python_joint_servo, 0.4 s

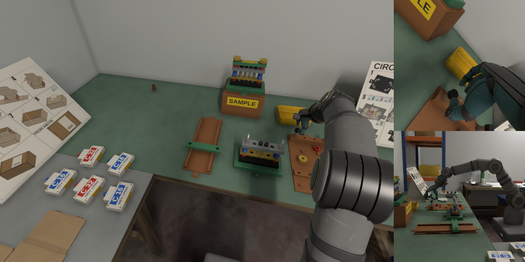R joints -3 28 -19 79 25 39 -26, 615 -75 864, 0 0 -100, 100 0 0, 17, tips 14 19 91, 14 60 92, 5 37 62. Torso joints 368. Base. Camera 20 178 1345, 71 17 -69, 23 -97 0
arm.servo_j([-0.046, 0.494, -0.333, 1.381, 0.442, 0.687, -0.451])
arm.gripper.move(0.017)
arm.move_thumb(0.014, 0.019, 0.091)
arm.move_index(0.014, 0.060, 0.092)
arm.move_middle(0.005, 0.037, 0.062)
torso.move(0.368)
base.move(0.000, 0.000, 0.000)

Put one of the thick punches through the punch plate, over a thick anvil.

arm.servo_j([-0.045, 0.502, -0.325, 1.408, 0.446, 0.647, -0.464])
arm.move_thumb(0.014, 0.018, 0.091)
